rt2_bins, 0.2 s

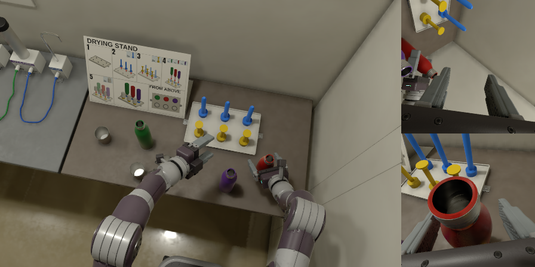R 593 -170 927, 74 36 -57, 44 -90 0, 94. L 532 37 1136, 74 -53 -41, 54 11 84, 56. Base. Camera 154 9 2193, 37 5 -93, 19 -98 2

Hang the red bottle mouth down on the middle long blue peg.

0 128 128 128 127 128 128 0 128 128 128 128 128 128 102 128 128 128
